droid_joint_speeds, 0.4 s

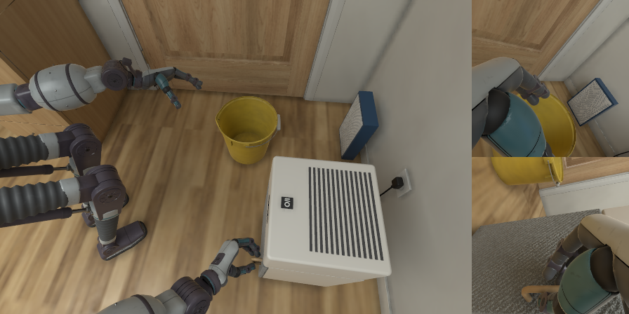R joints -5 37 4 91 8 11 -26, 392 -552 307, 54 -45 -71, 72 68 12, 19, tips 22 39 153, 30 79 154, 6 77 154. L joints 14 13 -16 116 19 -28 66, 556 26 493, 33 -83 -44, -88 -44 17, 119, tips 21 13 152, 30 -130 154, 6 -130 154. Torso joints 263. Camera 316 -631 1172, 27 42 -87, 79 -61 -4

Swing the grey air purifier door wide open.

[0.01, 0.01, -0.01, -0.01, 0.00, 0.00, 0.00, 0.94, 0.000, 0.001, 0.001, 0.000, -0.012, 0.000, 0.001, -0.014, 0.001, 0.00, 0.00, 0.00, 0.00, 0.00, 0.00, 0.00, 0.00, 0.000, 0.000, 0.000, 0.000, 0.000, 0.000, 0.000, 0.000, 0.000, 0.000]
